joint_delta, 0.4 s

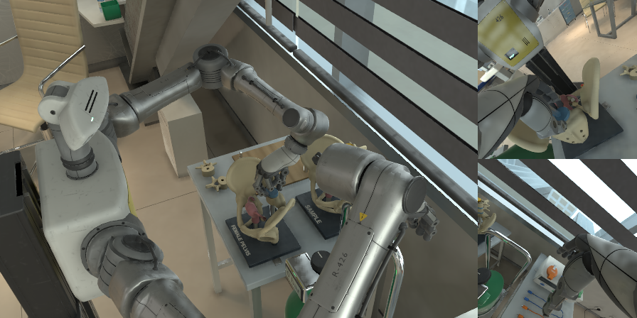R joints 60 92 -18 98 -90 93 -156, 530 -418 464, 0 0 -100, 100 0 0, 104, tips 9 -10 133, 25 112 135, 7 113 135, -11 113 131. L joints 91 39 -81 95 134 -94 -108, 520 61 177, -3 -1 -100, 100 0 -3, 28, tips 15 -27 134, 26 -71 136, 7 -72 135, -11 -47 60. Torso joints 671. Base. Camera 120 -849 1117, 25 73 -64, 93 -37 -7

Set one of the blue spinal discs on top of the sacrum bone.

R505498499498499504499500 L506501488501504508494485t496484496i499508498m500507497r500501500 T498 B500500500
